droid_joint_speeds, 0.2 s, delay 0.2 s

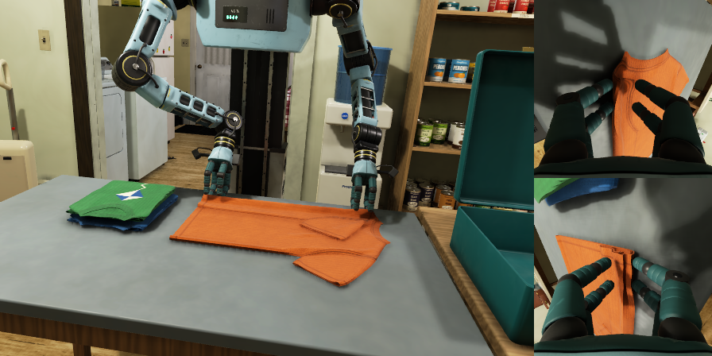R joints 35 17 -128 102 -12 -90 -53, 216 -60 27, 61 -1 -79, -79 1 -61, 27, tips 18 -23 131, 19 21 131, -19 21 131, -19 -21 131. L joints -59 16 10 108 -143 14 -19, 218 349 28, 62 0 -79, 79 0 62, 28, tips 19 23 131, 19 -21 131, -19 -21 131, -19 21 131. Torso joints 882. Base. Camera 1241 210 413, -95 -12 -30, -14 99 6

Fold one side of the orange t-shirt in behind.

[0.00, 0.00, 0.00, 0.02, -0.01, -0.02, 0.00, 0.72, 0.002, 0.006, 0.001, 0.000, 0.000, 0.000, 0.000, 0.000, 0.000, 0.000, 0.007, 0.001, -0.02, 0.00, 0.00, 0.00, 0.01, -0.02, 0.00, 0.73, 0.000, 0.000, 0.000, 0.000, 0.000, 0.000, 0.000, 0.000, 0.000, 0.000, 0.000, 0.000, 0.000, 0.000, 0.000, 0.00]
